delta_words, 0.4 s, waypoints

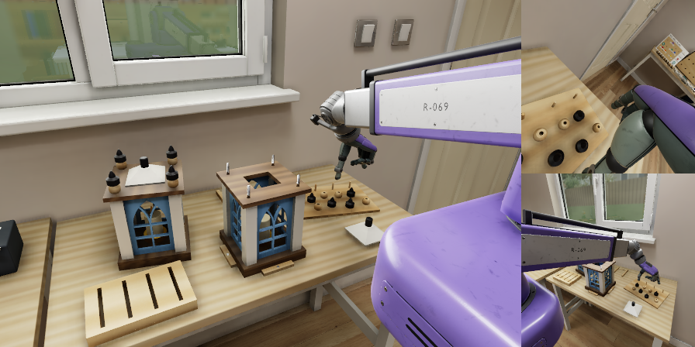R 269 421 874, -1 100 0, 82 1 57, 65, tips 14 -10 122, 15 103 119, 7 36 87, -9 31 78, -18 32 70. Base. Camera 550, 0 44 90, 100 -1 0

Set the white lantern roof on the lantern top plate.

R up 2 near 3 tipaway 0t500500500i501500500m500500500r500500500l500500500 B424550499
